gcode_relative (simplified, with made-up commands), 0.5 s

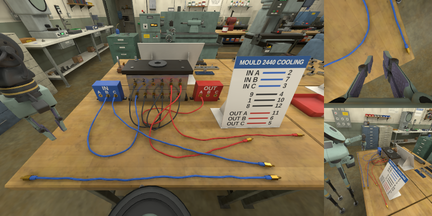R 551 278 103, -7 4 -100, -72 69 8, 26. Base. Head -14 41. Camera 238 -21 405, 73 -19 -66, -25 -97 0

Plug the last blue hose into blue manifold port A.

G91 G1 X-64.2 Y50.3 Z-12.8 A1.6 B0.6 C20.3 S26.3
